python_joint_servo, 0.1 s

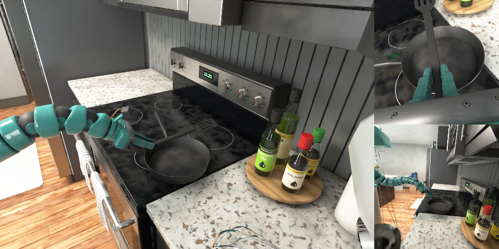R joints -1 4 -18 25 -47 -18 11, 738 -109 108, 81 -19 -56, -23 -97 0, 17. Torso joints 881. Camera 472 -711 561, 50 71 -50, 83 -56 3
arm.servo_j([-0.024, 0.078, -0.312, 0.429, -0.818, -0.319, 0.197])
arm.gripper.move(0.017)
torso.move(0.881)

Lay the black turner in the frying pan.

arm.servo_j([-0.097, 0.072, -0.327, 0.470, -0.830, -0.400, 0.128])
arm.gripper.move(0.000)
